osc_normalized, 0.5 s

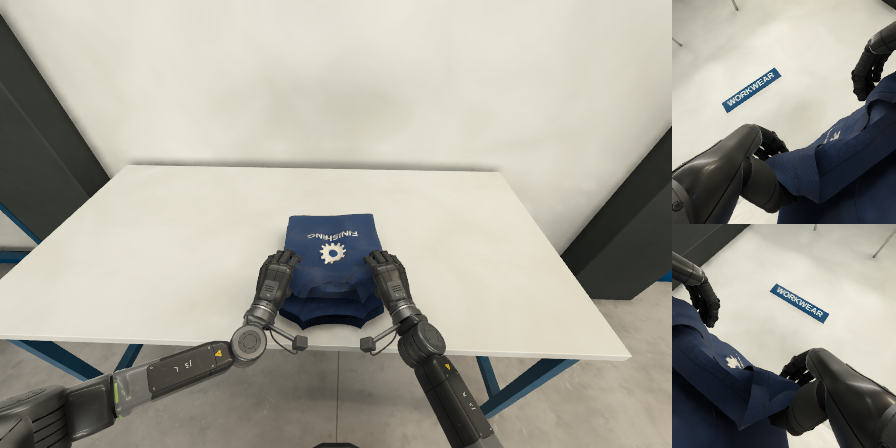R 512 -89 99, 78 24 -58, 56 17 81, 39, tips 15 20 125, 21 73 125, 4 74 125, -13 74 122, -27 76 109. L 514 107 99, 79 -20 -58, -56 15 -81, 40, tips 15 -19 124, 21 -74 125, 4 -75 125, -13 -75 122, -28 -77 109. Base. Head 0 43. Camera 74 1 677, 73 0 -69, 0 -100 0

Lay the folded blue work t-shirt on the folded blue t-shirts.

[-0.018, -0.005, 0.033, 0.000, 0.000, 0.000, -0.08, 0.003, -0.014, 0.001, 0.000, 0.018, 0.000, 0.000, 0.018, 0.000, 0.000, 0.015, 0.000, -0.001, 0.015, 0.000, -0.024, 0.001, 0.035, 0.000, 0.000, 0.000, -0.09, 0.000, 0.017, 0.000, 0.000, -0.018, 0.000, 0.000, -0.016, 0.000, 0.000, -0.016, 0.000, 0.000, -0.020, 0.000, 0.000, 0.000, 0.000, 0.000, 0.000]
